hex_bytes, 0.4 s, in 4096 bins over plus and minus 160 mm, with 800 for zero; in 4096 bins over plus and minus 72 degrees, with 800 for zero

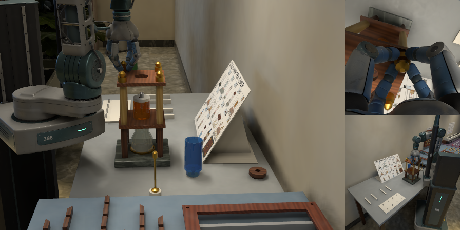R -167 423 1601, 0 100 -1, 42 0 91, 21, tips 0 -20 156, 20 0 157, 0 20 156, -20 0 157. Base. Camera 1459, 0 35 94, 100 0 0

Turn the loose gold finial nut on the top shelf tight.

8028018047FD802D3BF66800800800800800800800800800800800800800800800
